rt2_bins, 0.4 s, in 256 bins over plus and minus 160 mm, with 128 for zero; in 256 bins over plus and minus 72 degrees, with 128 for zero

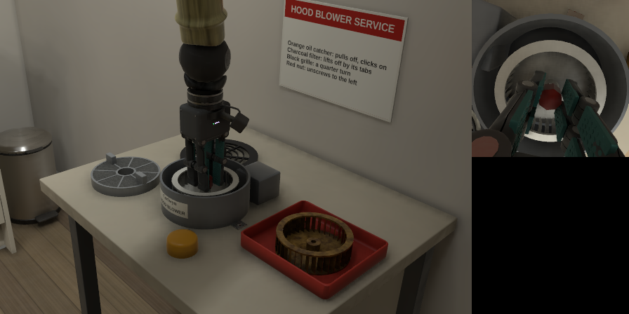R 717 -173 65, 0 0 -100, -98 21 0, 24. Camera 3 -684 532, 76 47 -44, 54 -84 2

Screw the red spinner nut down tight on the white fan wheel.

0 128 128 128 128 128 127 170
